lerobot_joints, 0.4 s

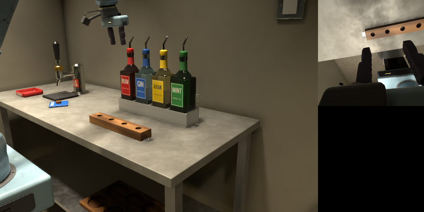R joints -16 26 3 82 -26 75 -1, 595 167 303, 15 0 -99, 1 -100 0, 46. Torso joints 482. Base. Camera -39 -625 343, 71 64 -28, 67 -75 -1
{"j1.pos": -16.0, "j2.pos": 26.5, "j3.pos": 3.3, "j4.pos": 82.3, "j5.pos": -25.8, "j6.pos": 74.9, "j7.pos": -0.6, "grip.pos": 64, "t1.pos": 482.5, "forward.pos": 0.0, "left.pos": 0.0, "turn_left.pos": 0.0}

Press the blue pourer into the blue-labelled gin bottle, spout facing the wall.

{"j1.pos": -18.5, "j2.pos": 23.6, "j3.pos": 3.6, "j4.pos": 86.3, "j5.pos": -26.0, "j6.pos": 74.0, "j7.pos": 2.7, "grip.pos": 64, "t1.pos": 482.5, "forward.pos": 0.0, "left.pos": -0.1, "turn_left.pos": 0.0}
